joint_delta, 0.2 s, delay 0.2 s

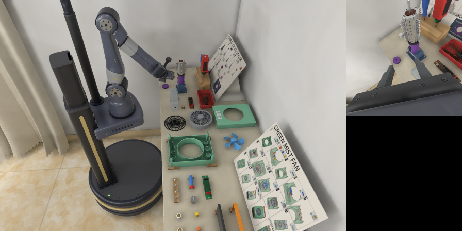R joints 23 9 129 69 48 -121, 383 33 925, 50 55 -67, 72 -69 -2, 57. Torso joints 425. Base. Camera -102 -1125 1764, 29 67 -68, 90 -43 -3

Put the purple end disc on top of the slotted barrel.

R280440515249278998500 B500500500
